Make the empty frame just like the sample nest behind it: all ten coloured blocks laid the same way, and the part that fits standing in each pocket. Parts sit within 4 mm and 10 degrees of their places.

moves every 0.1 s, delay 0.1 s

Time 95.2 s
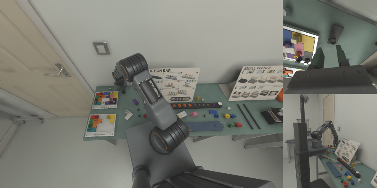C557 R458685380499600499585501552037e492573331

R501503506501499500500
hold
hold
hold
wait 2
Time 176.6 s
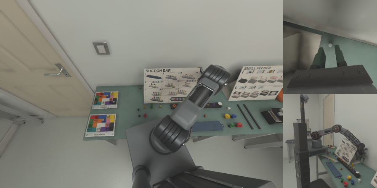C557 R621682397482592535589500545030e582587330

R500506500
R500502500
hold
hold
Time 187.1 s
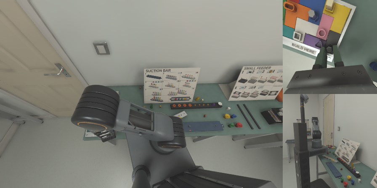C557 R446689297480592533585499553021e472560279

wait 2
R500496500
R500491500
R501484500
R501479500
R500481500
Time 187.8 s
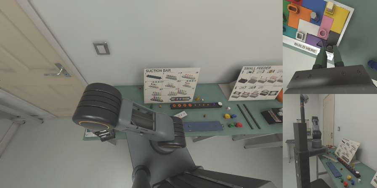C557 R446685297480592533585499553021e475557279

R500488500
R500495500
hold
hold
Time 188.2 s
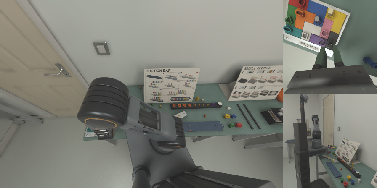C557 R446680297480592533585499553021e480552279

hold
B496500502
B483500507
B467500513
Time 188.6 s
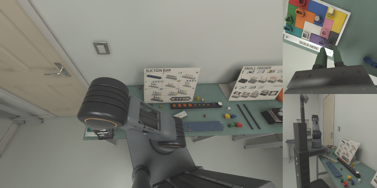C557 R446680297480592533585499553021e480552279

B456499518
B452499520
B457499517
B469500511
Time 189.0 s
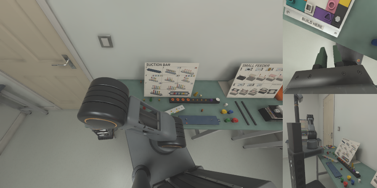C557 R446680297480592533585499553021e479552282

B485500505
hold
hold
hold
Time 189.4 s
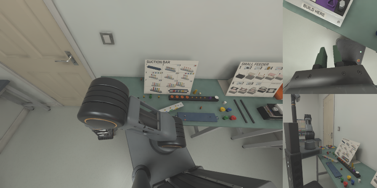C557 R446680297480592533585499553021e480552278

hold
R500500503500500500509
R501500506499501500500
R502499515498503499500
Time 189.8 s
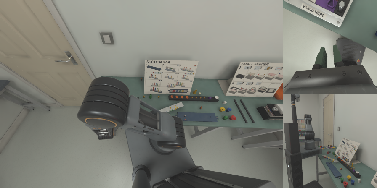C557 R446680298480592533585499553021e480552279

R504499526498505498500
R509499540496507498500
R516499550495509497500
R525499557494511497500
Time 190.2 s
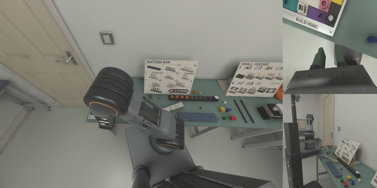C557 R449679310485594530589499546030e482552287

R533499558493512497500
R538500552493511497500
R539500545493510498500
R542501541493510498500
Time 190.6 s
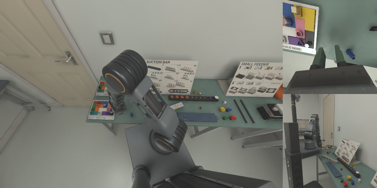C557 R462679333493597522595500531030e489551303

R547502541493511498500
R552505542493512498500
R555507542492512498500
R553508540492511498500
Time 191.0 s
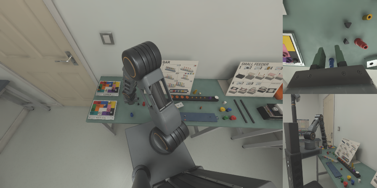C557 R483681351498599512599500514030e500552316

R549508537493510499500
R541508531494509499500
R531507524495507499500
R520505516497504499500
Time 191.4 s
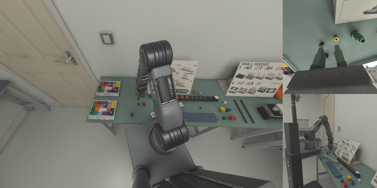C557 R501684365499600502600501500030e512557328

R511503509499502500500
R504501504499501500500
R501500502
hold
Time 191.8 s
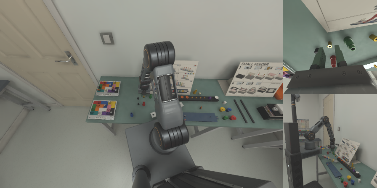C557 R506685369500600500600500497030e516559332

hold
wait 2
R500503500
R500506499
R500510499
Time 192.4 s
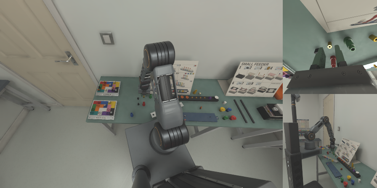C557 R506686369500600500600500497030e516560332

R500512500
R500513500499500500500
R500513500
R500510500
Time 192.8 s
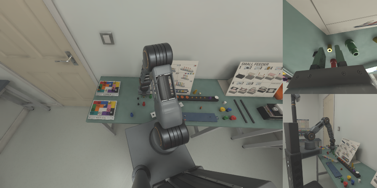C557 R506691369500600499600500497030e515563335

R500506500
hold
hold
R500500500500500500470
